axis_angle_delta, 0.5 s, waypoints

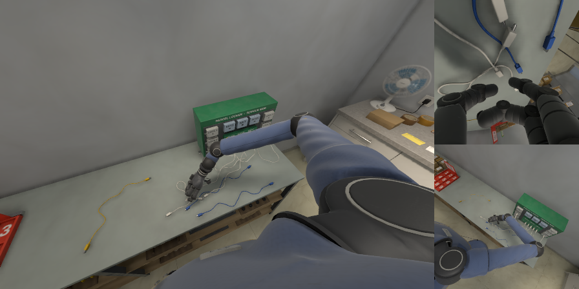R 543 -18 62, -17 65 -74, -92 16 35, 0, tips 0 -28 170, 15 13 178, -15 -25 119. Base. Head -24 47. Camera 130 -39 926, 62 -27 -73, -40 -92 0

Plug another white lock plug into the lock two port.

position: 0.0 -0.3 -2.6; rotation: 0.05 0.03 1.00 3.7; thumb: 0.0 0.1 0.0; index: 0.0 0.0 0.0; middle: 0.0 0.0 0.0
base: 0.0 0.0 0.0
